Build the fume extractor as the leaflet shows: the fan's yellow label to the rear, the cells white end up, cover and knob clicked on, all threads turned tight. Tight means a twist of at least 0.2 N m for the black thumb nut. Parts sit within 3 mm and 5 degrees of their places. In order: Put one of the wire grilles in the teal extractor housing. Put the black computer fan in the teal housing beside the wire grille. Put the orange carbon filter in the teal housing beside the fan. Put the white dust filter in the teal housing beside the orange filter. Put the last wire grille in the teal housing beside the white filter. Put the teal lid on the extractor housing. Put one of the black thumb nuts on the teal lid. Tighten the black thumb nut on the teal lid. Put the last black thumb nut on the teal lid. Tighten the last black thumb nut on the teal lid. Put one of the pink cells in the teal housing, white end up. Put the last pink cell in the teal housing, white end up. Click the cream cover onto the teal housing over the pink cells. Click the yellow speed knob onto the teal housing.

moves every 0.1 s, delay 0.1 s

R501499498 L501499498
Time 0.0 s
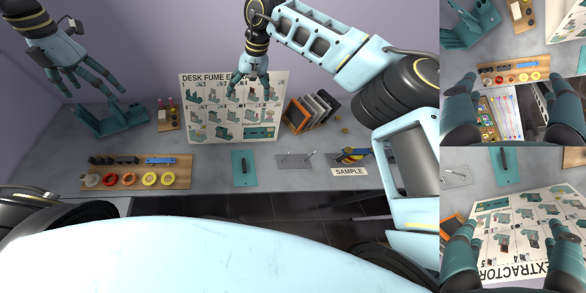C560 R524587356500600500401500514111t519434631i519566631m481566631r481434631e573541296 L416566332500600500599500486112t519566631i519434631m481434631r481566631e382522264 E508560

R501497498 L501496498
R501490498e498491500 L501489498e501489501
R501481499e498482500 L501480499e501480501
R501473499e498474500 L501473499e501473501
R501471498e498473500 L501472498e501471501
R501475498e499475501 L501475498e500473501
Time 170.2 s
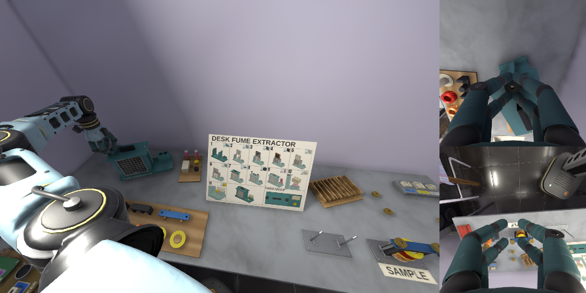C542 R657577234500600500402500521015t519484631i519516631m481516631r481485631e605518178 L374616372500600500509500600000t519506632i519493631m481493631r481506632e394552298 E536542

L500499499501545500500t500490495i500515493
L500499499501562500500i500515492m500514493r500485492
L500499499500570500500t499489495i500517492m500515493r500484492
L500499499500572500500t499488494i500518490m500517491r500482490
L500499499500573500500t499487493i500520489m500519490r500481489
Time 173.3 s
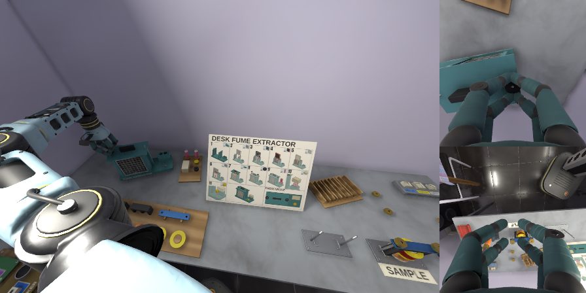C542 R657577235500600500402500521015t519484631i519516631m481516631r481485631e605518178 L374616371500600500400500491000t519501629i519494631m481498629r481505632e394553298 E536542

Lt499513502i500492500m500489502r500509500
L500498499t499514503i500490501m500487503
Lt499511502i500491501m500489502r500508500
Lt500504501i500496501m500495501r500503500
Lt500499500i500499500m500499500
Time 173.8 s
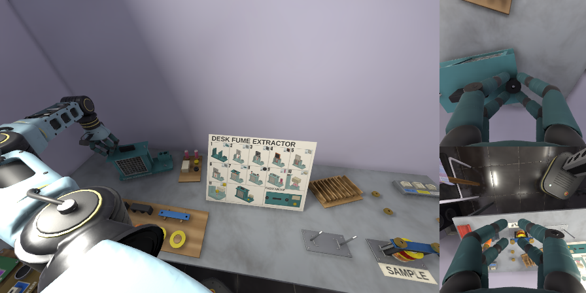C542 R657577235500600500402500521015t519484631i519516631m481516631r481485631e605518178 L374616372500600500400500491013t518515631i519486631m481486631r481514631e393553298 E536542

Li500501500r500499500
hold
L500495499500498500500t500510500i500491500m500491500r500510500
L499487499500494500500i500490500
L499483498500481500500
L498485497501463500500
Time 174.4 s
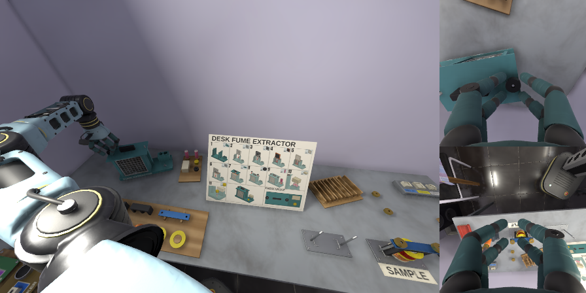C542 R657577234500600500402500521015t519484631i519516631m481516631r481485631e605518178 L374614372500600500401500489025t518521632i519480631m481480632r481520631e394553298 E536542

L498490496500447500500
L497495495500438500500
L497498495500435500500
L497499495500433500500
L497499495500433500500
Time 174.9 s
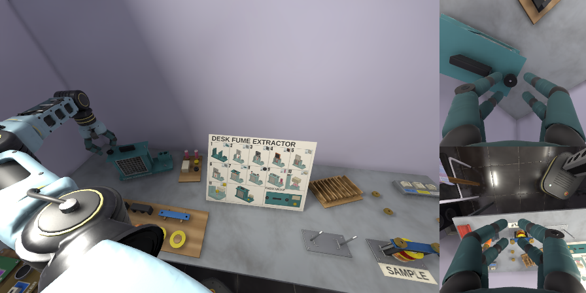C542 R657577234500600500402500521015t519484631i519516631m481516631r481485631e605518178 L373611370500600500430500428033t518525632i519475631m481476631r481525631e393552297 E536542

L497499495500433500500
L497499495500433500500
L497500496501433500500e498502497
L497502496501433500500
L497504495500434500500
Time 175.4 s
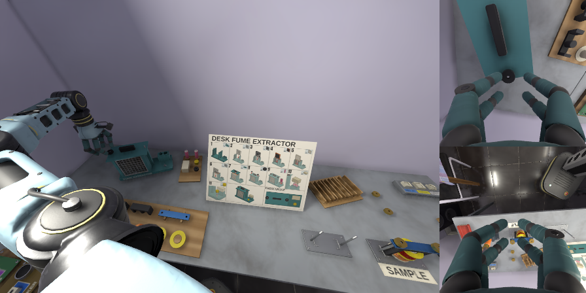C542 R657577234500600500402500521015t519484631i519516631m481516631r481485631e605518178 L371611369500600499518499402033t518525632i519475631m481476631r481525631e393551296 E536542

L497509495500445500500
L498514497500465500500
L499514498500483500500
hold
hold
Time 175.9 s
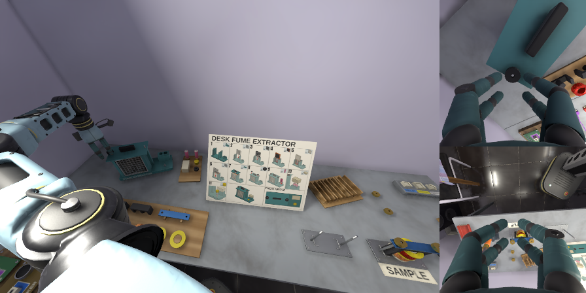C542 R657577235500600500402500521015t519484631i519516631m481516631r481485631e605518178 L371615368500600500575500434033t518525632i519475631m481476631r481525631e392552295 E536542

L500501499
hold
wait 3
L500499498
L501499498
hold
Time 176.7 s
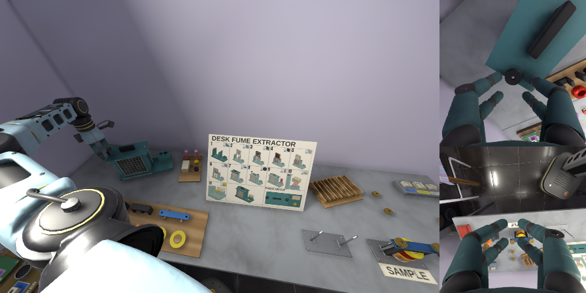C542 R657577235500600500402500521015t519484631i519516631m481516631r481485631e605518178 L371616368500600500576500435033t518525632i519475631m481476631r481525631e392552295 E536542

hold
hold
hold
L499500499t500494500i500506500m500506500r500495500
L499500498501500500500
Lt500494500m500506500r500495500
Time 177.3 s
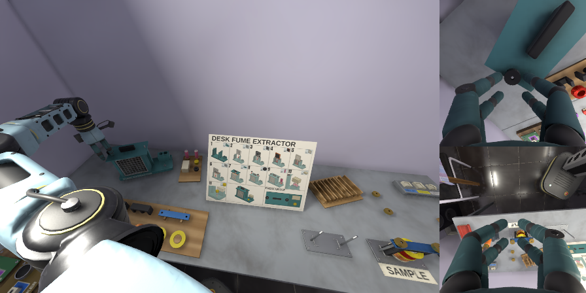C542 R657577234500600500402500521015t519484631i519516631m481516631r481485631e605518178 L371616368500600500576500435029t518522632i519477631m481478631r481523631e392552295 E536542

L499499498t500494500i500506500m500506500r500495500
Lt500499500i500501500m500506500r500495500
Lm500506499r500495500
Lt500500499m500506500r500495500
Li500501499m500506500r500495500
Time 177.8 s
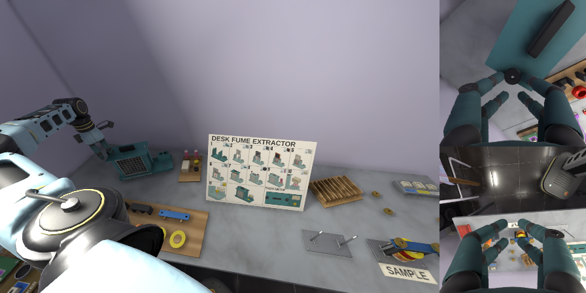C542 R657577234500600500402500521015t519484631i519516631m481516631r481485631e605518178 L371616368500600500576500435025t518520632i519479632m481486631r481516631e392552295 E536542

Lm500505500r500495500
L500499499m500505500r500495500
Lm500505500r500495500
Lr500495500
Lm500503500r500495500
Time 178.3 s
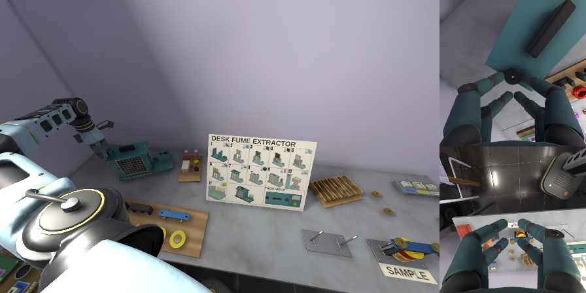C542 R657577234500600500402500521015t519484631i519516631m481516631r481485631e605518178 L371616368500600500576500435025t518520632i519479631m481494631r481509631e392552295 E536542

Lt500491497i500512496m500511494r500489495
Lt500476489i500535482m500532477r500469478
Lt500464478i500549462m500544455r500457457
L500499499500501500500t500462474i500551455m500545448r500455450
L499500500500508500500m500545449r500456451
L498501501500516500500t500463476r500456452
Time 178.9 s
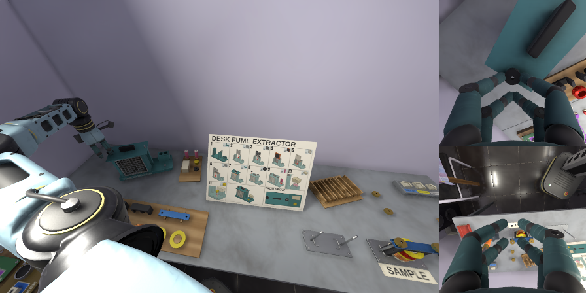C542 R657577234500600500402500521015t519484631i519516631m481516631r481485631e605518178 L371616368500600500576500435019t519517630i519482631m481496630r481505630e392552295 E536542

L497501502500523500500t500464476
L497502503500526500500
L497502503500527500500
L497502503500526500500
L498502502500519500500
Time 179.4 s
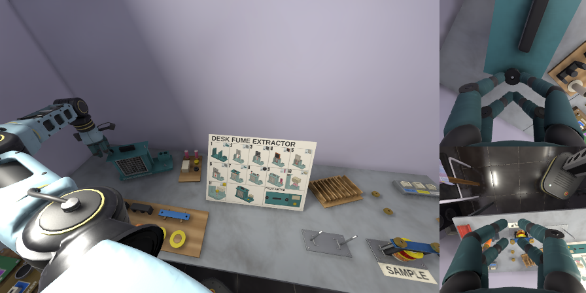C542 R657577235500600500402500521015t519484631i519516631m481516631r481485631e605518179 L369616369500600500552500414019t519517630i519482631m481496630r481505630e393552297 E536542

hold
hold
hold
hold
L499501501499507500500
